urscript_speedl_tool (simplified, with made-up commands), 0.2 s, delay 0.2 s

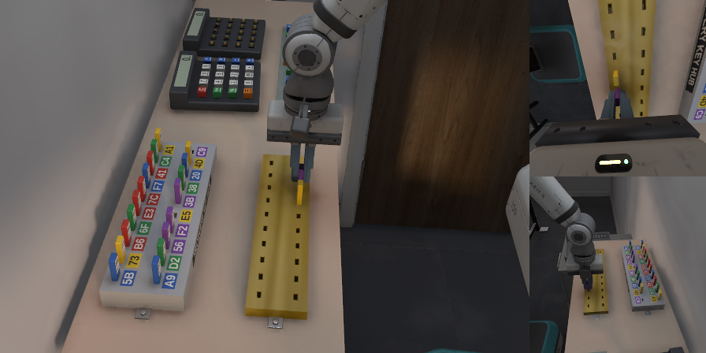R 74 617 802, 0 100 0, -100 0 7, 7. Camera 636, 2 62 79, 100 -3 0

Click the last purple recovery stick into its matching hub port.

speedl(in_tool([-0.056, 0.158, -0.090, 0.00, 0.00, 0.00]), a=5)
rq_move(255)
